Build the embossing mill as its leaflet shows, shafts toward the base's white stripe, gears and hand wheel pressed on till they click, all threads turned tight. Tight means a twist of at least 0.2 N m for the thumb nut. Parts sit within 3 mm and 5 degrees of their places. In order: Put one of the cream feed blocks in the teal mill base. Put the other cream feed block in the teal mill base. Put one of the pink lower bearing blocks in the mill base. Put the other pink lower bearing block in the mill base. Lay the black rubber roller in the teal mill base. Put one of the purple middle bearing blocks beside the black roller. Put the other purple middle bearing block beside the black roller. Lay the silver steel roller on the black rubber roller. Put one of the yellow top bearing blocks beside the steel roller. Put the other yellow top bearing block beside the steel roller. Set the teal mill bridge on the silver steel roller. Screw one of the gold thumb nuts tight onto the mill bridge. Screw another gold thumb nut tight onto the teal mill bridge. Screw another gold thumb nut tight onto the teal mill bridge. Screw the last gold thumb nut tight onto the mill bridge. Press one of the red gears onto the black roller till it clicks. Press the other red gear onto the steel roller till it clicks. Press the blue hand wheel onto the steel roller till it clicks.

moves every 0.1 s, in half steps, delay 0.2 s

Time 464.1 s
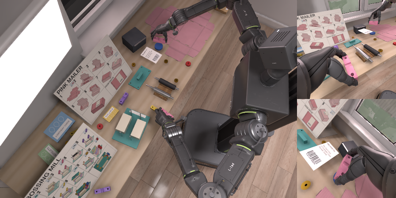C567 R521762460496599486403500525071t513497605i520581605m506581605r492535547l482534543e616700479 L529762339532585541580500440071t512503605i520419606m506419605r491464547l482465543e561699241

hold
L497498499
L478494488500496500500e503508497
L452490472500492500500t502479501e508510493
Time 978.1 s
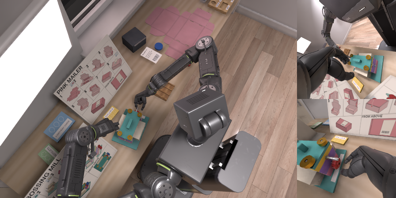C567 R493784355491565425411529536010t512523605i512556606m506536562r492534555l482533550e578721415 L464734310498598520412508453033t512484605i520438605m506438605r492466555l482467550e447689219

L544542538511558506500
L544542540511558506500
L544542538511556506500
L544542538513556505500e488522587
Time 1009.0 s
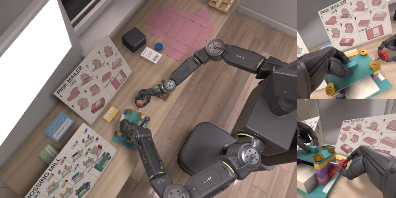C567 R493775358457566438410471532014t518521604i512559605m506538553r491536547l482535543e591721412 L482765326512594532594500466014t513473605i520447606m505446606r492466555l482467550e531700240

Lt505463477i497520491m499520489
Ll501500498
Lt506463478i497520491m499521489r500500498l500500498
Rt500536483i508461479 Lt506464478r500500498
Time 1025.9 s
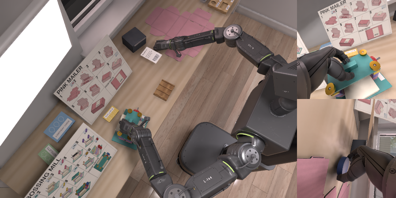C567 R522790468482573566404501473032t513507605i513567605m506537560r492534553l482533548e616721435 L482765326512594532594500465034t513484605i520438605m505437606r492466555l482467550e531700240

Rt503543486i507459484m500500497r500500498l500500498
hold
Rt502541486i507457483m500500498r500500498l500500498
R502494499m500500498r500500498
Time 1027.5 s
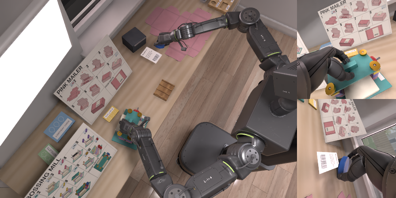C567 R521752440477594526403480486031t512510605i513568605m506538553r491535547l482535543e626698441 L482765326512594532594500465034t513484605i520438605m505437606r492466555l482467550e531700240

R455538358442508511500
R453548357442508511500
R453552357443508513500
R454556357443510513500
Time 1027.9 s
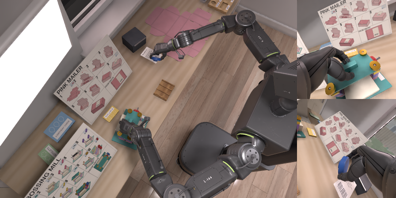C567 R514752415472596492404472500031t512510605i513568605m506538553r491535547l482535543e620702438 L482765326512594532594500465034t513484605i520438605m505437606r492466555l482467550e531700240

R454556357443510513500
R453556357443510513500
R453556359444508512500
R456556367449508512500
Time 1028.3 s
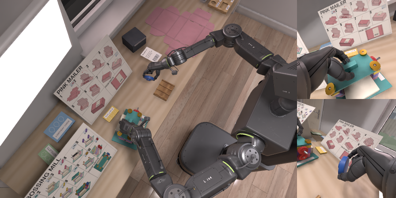C567 R505762389465586462407468516031t512510605i513568605m506538553r491535547l482535543e610721431 L482765326512594532594500465034t513484605i520438605m505437606r492466555l482467550e531700240

R466552391463508509500
R476546421477506507500e479570422
R488530455e487536453
Re493516477
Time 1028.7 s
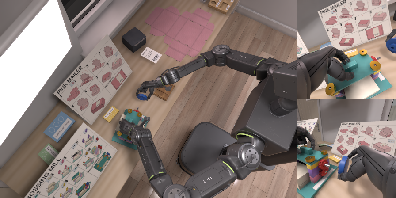C567 R496771365458568440409470530031t512510605i513568605m506538553r491535547l482535543e604742416 L481765326512594532594500465034t513484605i520438605m505437606r492466555l482467550e531700240

R501504497
R503500501
hold
R502498499500500500500
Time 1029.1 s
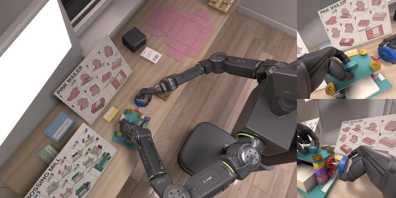C567 R494775359456565438410470532031t512510605i513568605m506538553r491535547l482535543e603747410 L482765326512594532594500465034t513484605i520438605m505437606r492466555l482467550e531700240

Rt506541486r500501499
Lt500495500i500505500m500506500
hold
Lt500495500i500505500m500506499
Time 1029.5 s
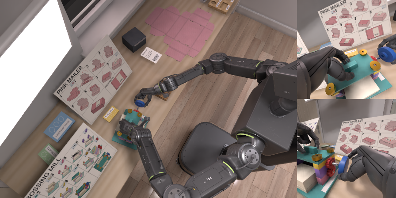C567 R494775359456565438410470532031t513510605i513568605m506538553r491536547l482535543e602747410 L482765326512594532594500465034t513484605i520438605m505437606r492466555l482467550e531700240

Lt500496500i500505500m500506499
Lt500496500i500505500m500506500
Lt500496500i500505500
Lt500496500i500505500m500501500
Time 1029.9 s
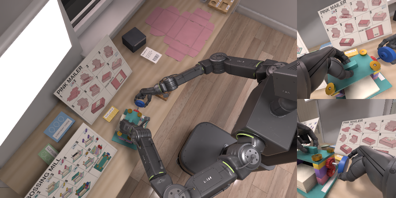C567 R494775359456565438410470532031t514510605i513568605m506538553r491536547l482535542e602747410 L482765326512594532594500465020t513478605i520445605m505446605r492466555l482467550e531700240

Lt500495500i500501500m500499500
Lt500495500
R504498500 Lt500499499i500503499m500502499
Rt503541486 Lt501485494i498511496m499509496r500500499l501500499
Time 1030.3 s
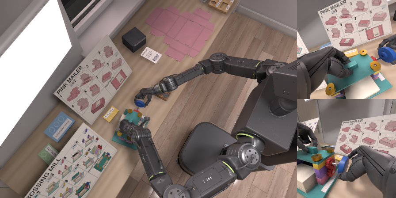C567 R494775359456565438410470532031t514510605i513568605m506538553r491536547l482535542e602747410 L481765326512594532594500465014t513474605i520447606m505446606r492466555l482467550e531700240

Lt503471486i497519493m499516492r500500497l501500498
Lt505463478i496523490m499520490
Ll500500498
Lr500500498l500500498
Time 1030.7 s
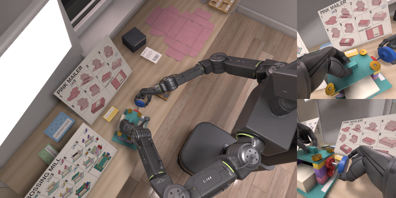C567 R494775359456565438410470532031t514510605i513568605m506538553r491536547l482535542e603747410 L481765326512594532594500465010t513472604i520449605m505449605r492466554l482467548e531700240

Lm500518490r500500498
Lr500500498l500499498
hold
Li496522489r499500498l500499498
hold
Lr500500498l500499498
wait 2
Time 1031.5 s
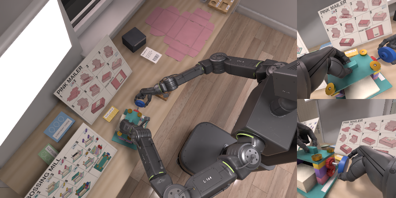C567 R494775359456565438410470532031t514510605i513568605m506538553r491536547l482535542e603747410 L481765326512594532594500466010t513471604i522449605m505449605r491466549l482466544e531700240

Lr500499499
hold
Rt502540486
hold
Li494522489r499499499
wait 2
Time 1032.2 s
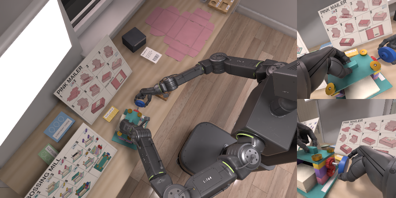C567 R494775359456565438410470532031t512510604i513568605m506538553r491536547l482535542e603747410 L481765326512594532594500466010t513471604i522449605m505449605r492465547l482465543e531700240

hold
hold
R503498503
hold
hold
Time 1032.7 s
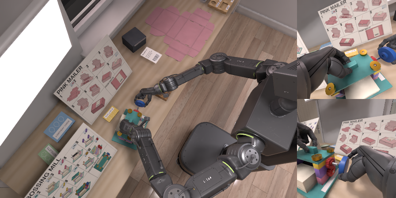C567 R494775359456565438410470532031t511510604i513568605m506538553r491536547l482535542e603747410 L481765326512594532594500466010t513471604i521449605m505449605r491465547l482465543e531700240

R504496500t506541487
hold
hold
hold
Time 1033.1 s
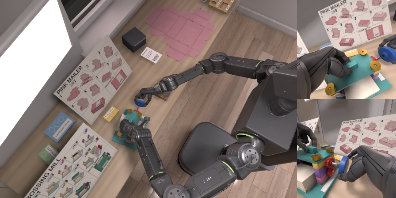C567 R494775360456565438410470532031t512509604i513568605m506538553r491536547l482535542e603747410 L481765326512594532594500466010t513471604i521449605m505449605r491465547l482465543e531700240

R503498497502500499500
R502498495504502498500
R502498495506502498500
R502500495506502498500
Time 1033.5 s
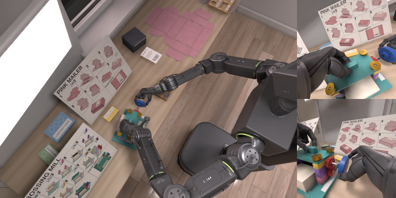C567 R494775359456565438410470532031t513509604i513568605m506538553r491536547l482535542e603747410 L481765326512594532594500466010t513471604i521449605m505449605r491465547l482465543e531700240

R502500495506502498500
R501498493506504498500
R501498493506504498500
R501498493506502498500
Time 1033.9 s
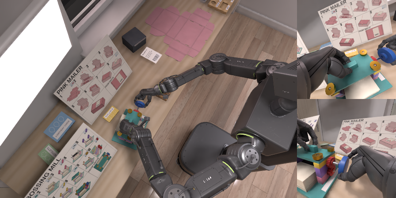C567 R494775358456568441410470532031t513509604i513568605m506538553r491536547l482535542e602747409 L481765326512594532594500466010t513471604i521449605m505449605r491465547l482465543e531700240

R502498495 Lt506464478i495523488r500499500
R502498495
R502498495
R500498494
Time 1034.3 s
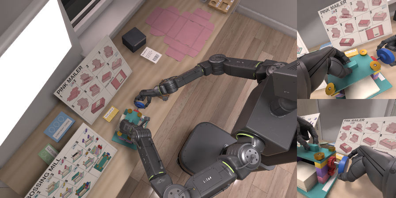C567 R494775357457570444410471533031t513509604i513568605m506538553r491536547l482535542e601748408 L481765326512594532594500466010t513471604i520449605m505449605r491464547l482465543e531700240

R499498492
R499498487
R498498484
R504498500
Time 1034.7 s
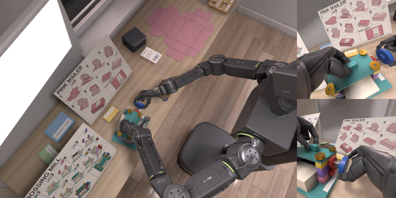C567 R493775357457570444410471533031t512509604i513568605m506538553r491536547l482535542e601748407 L482765326512594532594500465010t513471604i520449605m505449605r491464547l482465543e531700240

hold
hold
hold
hold
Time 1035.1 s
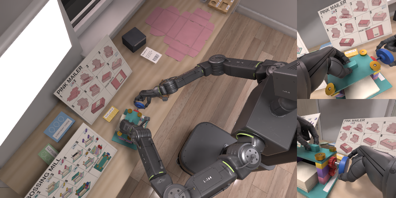C567 R493775357457570444410471533031t511509604i513568605m506538553r491536547l482535542e601748407 L481765326512594532594500465010t513471604i520449605m505449605r491464547l482465543e531700240

hold
R502500499
R500500500
R500502500
Rt507541486
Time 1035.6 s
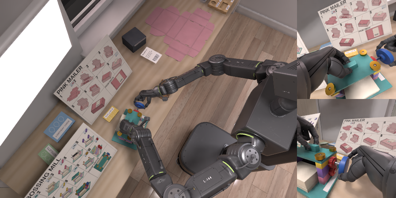C567 R493775357457570444410471533031t512509604i513568605m506538553r491536547l482535542e601748407 L481765326512594532594500465010t513471604i520449605m505449605r491464547l482465543e531700240

R501498497
R505496496
R507492495
R509492496
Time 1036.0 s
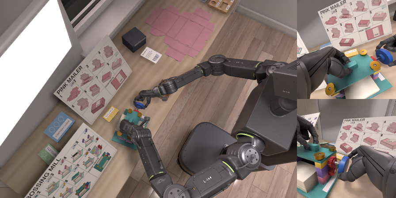C567 R493776357457570444410471533031t514509604i513568605m506538553r491536547l482535542e601748407 L481765326512594532594500465010t513471604i520449605m505449605r491464547l482465543e531700240

Rt502540486
R507494497500500500500
R506496498 Lt505464478m499517491
R504498498
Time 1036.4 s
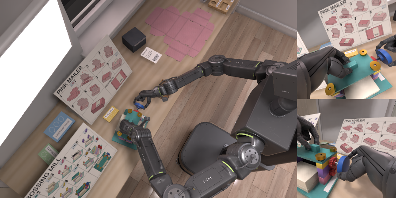C567 R493775356457570444410471533030t515511604i512569605m506538553r491536547l482535542e601748407 L481765326512594532594500465010t513471604i520449605m505449605r491464547l482465543e531700240

R500500500
R500502500 Lm495515492
R500502500
R500500500
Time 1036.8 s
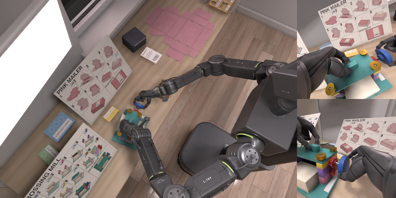C567 R493775356457571444410471533030t513511604i512570605m506538553r491536547l482535542e601748407 L481765326512594532594500466009t513472604i520450605m509449605r491464547l482465543e531700240

R502498499 Lm499517491
R506496498
R507494497
R507492497
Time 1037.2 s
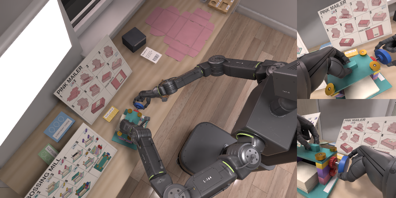C567 R493776356457570444410471533030t513511604i513570605m506538553r491536547l482535542e600748406 L482765327512594532594500465010t512471604i519449605m504449605r491464547l482465543e531700240

hold
R507494497t504538487
R505496496
R503498497
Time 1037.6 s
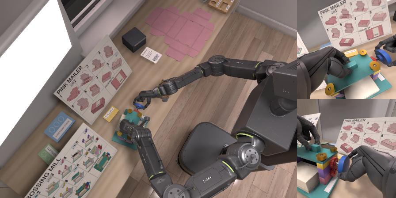C567 R493775356457571444410471533030t513511604i512570605m506538553r491536547l482535542e601748406 L482765327512594532594500465010t512471604i519449605m505449605r491464547l482465543e531700240

R500498496
R501498491
R499498487
R498498486
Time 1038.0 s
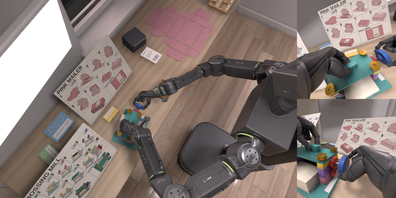C567 R493775355457571444410471533030t513511604i512570605m506538553r491536547l482535542e601748406 L482765327512594532594500466010t512471604i519449605m505449605r491464547l482465543e531700240

R498496486
hold
hold
hold
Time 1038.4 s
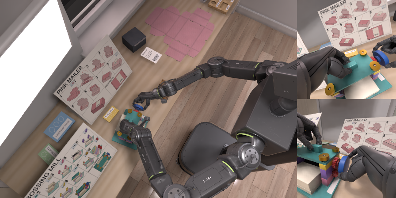C567 R492776353457571444410471533030t513511604i512570605m506538553r491536547l482535542e599749404 L482765327512594532594500465010t512471604i519449605m505449605r491464547l482465543e531700240

hold
R501496493
R500496489
R500496485
R499496481
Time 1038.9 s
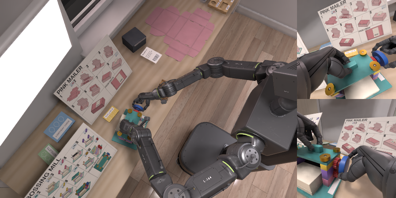C567 R492776353457571444410471533030t512511604i512570605m506538553r491536547l482535542e599749404 L482765327512594532594500466010t512471604i519449605m505449605r491464547l482465543e531700240

R499496481
Lt507464478
hold
R498498486
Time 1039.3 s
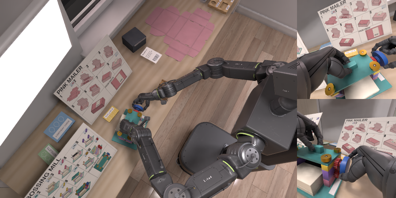C567 R492775352456571444410471533030t509511604i511570604m506538553r491536547l482535542e599749403 L482765327512594532594500466009t511471604i519449605m505449605r491464547l482465543e531700240

hold
hold
R500498483
R498498479
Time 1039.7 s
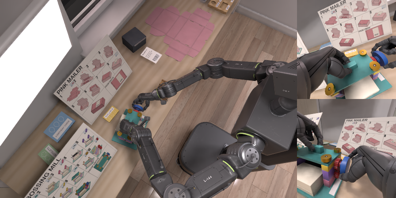C567 R492775352456571444410471533030t509511604i511570604m506538553r491536547l482535542e599749403 L482765327512594532594500466010t512471604i519449605m505449605r491464547l482465543e531700240

R497498477
Rt508539487i508456484
hold
hold
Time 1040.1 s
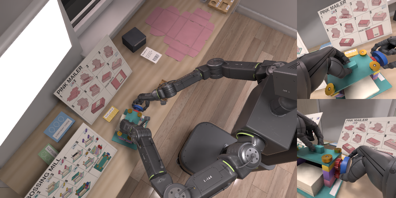C567 R491775351456571444410471534030t508511604i511570604m506538553r491536547l482535542e598749402 L482765327512594532594500466009t512471604i519449605m505449605r491464547l482465543e531700240

R500498489
R503498497
R505498502
R507498506
R507498506
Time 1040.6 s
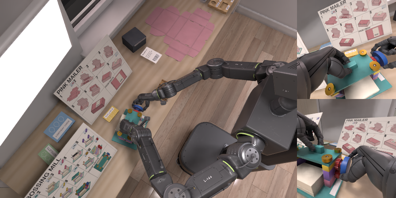C567 R491775352456571444410471534030t508511604i511570604m506538553r491536547l482535542e599749402 L482765327512594532594500466010t512471604i519449605m505449605r491464547l482465543e531700240

hold
Rt505539487
R505496502
hold
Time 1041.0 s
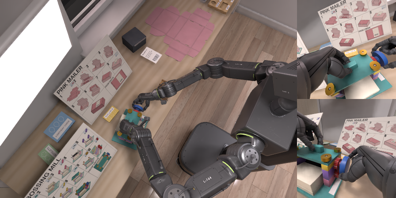C567 R492776352457571444410471533030t510511604i511570604m506538553r491536547l482535542e599749403 L482765327512594532594500465010t512471604i519449605m505449605r491464547l482465543e531700240

hold
R507496506t504539487
R508496510
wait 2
Rt502538487i507455483
hold
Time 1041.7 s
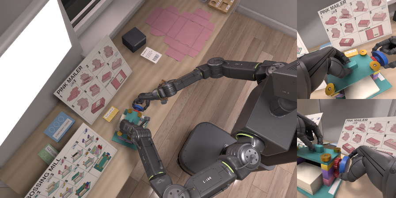C567 R492776352457570444410471532029t511512604i511571604m506538553r491536547l482535542e599749404 L481765327512594532594500465010t512471604i519449605m505449605r491464547l482465543e531700240

hold
Lt505472486i497518492m500513494
Lt502490497i499507498m500505498
Lt500501500i501500500m499500500
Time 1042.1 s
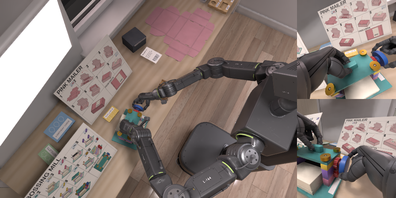C567 R492776353457570444410471533029t511512604i513571605m506538553r491536547l482535542e600749404 L482765327512594532594500465010t512471604i519449605m505449605r491464547l482465543e531700240

Lt500501500i501499500m499499500
Lt500501500i501498500m500498500
Lt500501500i501498500m500498500
Lt500506500i501495500m500494500r500501501l500501501
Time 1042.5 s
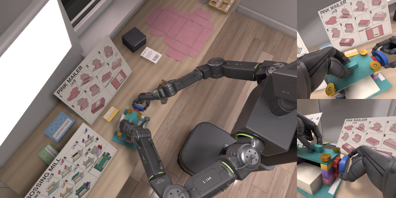C567 R492776353456570444410471533029t511512604i513571605m506538553r491536547l482535542e600749404 L481765326512594532594500465015t512474604i519447606m505447605r491464547l482465543e531700240

Lt500511500i500490500m500490500r500500503
Lt500509500i500492500m500493500r500501503l500502504
Lt500505500r500502504l500501503
Rt500538487 Lr500501505l501501505
Lr500501504
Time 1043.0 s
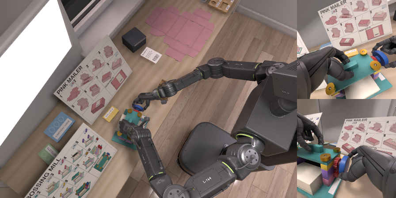C567 R492776353456570444410471533029t511512604i513571605m506538553r491536547l482535542e600749404 L481765326512594532594500465032t512483604i520438606m505438605r491464549l482466544e531700240

Ll501500503
Lr500500502
hold
hold
hold
